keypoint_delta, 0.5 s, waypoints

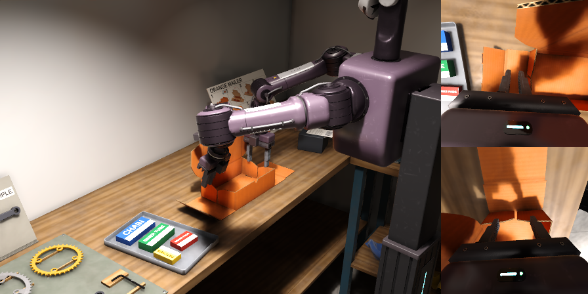R 150 839 1764, -1 100 0, 79 1 -61, 67. L -40 816 1543, -26 94 22, 63 0 77, 16. Base. Camera 1770, 0 41 91, 100 -1 0

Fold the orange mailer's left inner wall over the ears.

R501515500507502497500500503 L429522414500500500501500500 B500500500
